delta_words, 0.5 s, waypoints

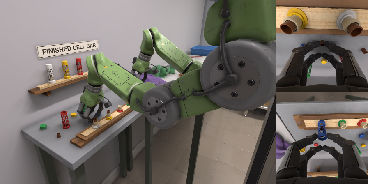R -17 289 803, -30 94 17, -54 -2 -84, 21, tips 18 -17 145, 18 20 146, -18 8 142, -18 -7 142. L -214 366 615, -29 94 19, -54 0 -84, 8, tips 19 13 146, 18 -12 146, -18 -8 145, -18 8 145. Base. Camera 1191, 0 38 92, 100 1 0

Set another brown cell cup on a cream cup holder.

R up 12 near 1 tipaway 1 tipright 1 open 6t500496502i500501501m500509505r500491505 L right 0 close 8t500480490i500528485m500525486r500475485 B500500500
